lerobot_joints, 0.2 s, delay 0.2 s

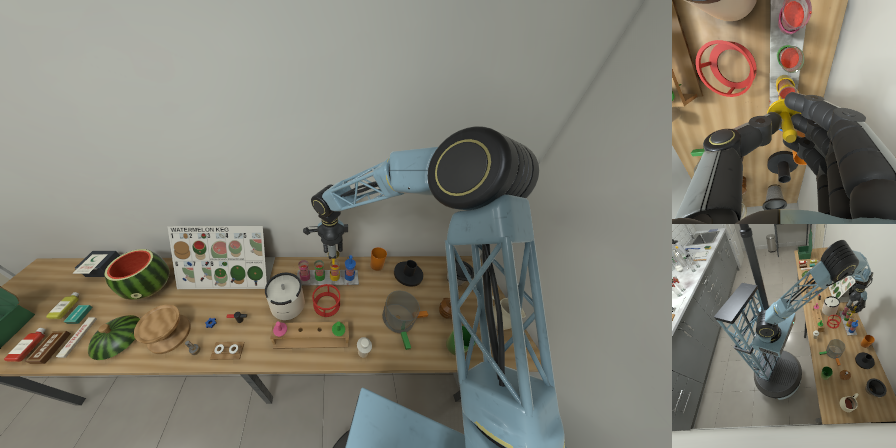R joints -20 42 34 96 -37 49 47, 602 482 227, 12 -1 -99, 91 39 10, 10, tips 0 -15 175, 30 9 176, 0 19 179, -30 10 176. Torso joints 572. Base. Head 22 41. Camera 19 235 932, 70 28 -66, 37 -93 0
{"j1.pos": -20.1, "j2.pos": 41.6, "j3.pos": 33.6, "j4.pos": 95.8, "j5.pos": -36.6, "j6.pos": 49.3, "j7.pos": 47.4, "grip.pos": 6, "thumb_x.pos": 0.0, "thumb_y.pos": -14.5, "thumb_z.pos": 174.6, "index_x.pos": 30.3, "index_y.pos": 9.3, "index_z.pos": 176.1, "middle_x.pos": 0.0, "middle_y.pos": 18.7, "middle_z.pos": 178.5, "ring_x.pos": -30.3, "ring_y.pos": 10.0, "ring_z.pos": 176.0, "t1.pos": 572.5, "forward.pos": 0.0, "left.pos": 0.0, "turn_left.pos": 0.0, "pan.pos": 21.9, "tilt.pos": 41.3}

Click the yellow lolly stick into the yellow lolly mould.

{"j1.pos": -20.6, "j2.pos": 43.9, "j3.pos": 32.4, "j4.pos": 93.7, "j5.pos": -37.6, "j6.pos": 48.5, "j7.pos": 46.9, "grip.pos": 0, "thumb_x.pos": 0.0, "thumb_y.pos": -10.5, "thumb_z.pos": 173.6, "index_x.pos": 30.3, "index_y.pos": 9.9, "index_z.pos": 176.2, "middle_x.pos": 0.0, "middle_y.pos": 8.2, "middle_z.pos": 175.0, "ring_x.pos": -30.3, "ring_y.pos": 10.7, "ring_z.pos": 176.1, "t1.pos": 572.6, "forward.pos": 0.1, "left.pos": 0.0, "turn_left.pos": 0.0, "pan.pos": 21.8, "tilt.pos": 41.3}
